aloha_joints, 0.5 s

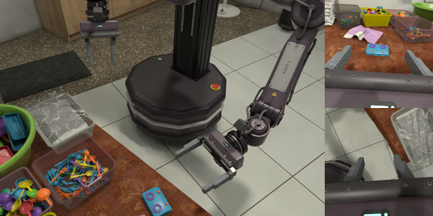R joints 123 7 -127 108 -37 5 -50, 467 61 190, 25 27 -93, 86 -50 9, 60. L joints 13 75 -68 75 43 22 -97, 527 477 73, 93 -31 -18, -31 -95 0, 110. Torso joints 377. Camera 873 673 647, -55 -48 -68, -67 74 2
[0.223, 1.310, -1.181, 1.316, 0.757, 0.388, -1.700, 1.00, 2.155, 0.130, -2.212, 1.882, -0.639, 0.089, -0.875, 0.54, 0.377]

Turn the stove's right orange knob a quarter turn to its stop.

done
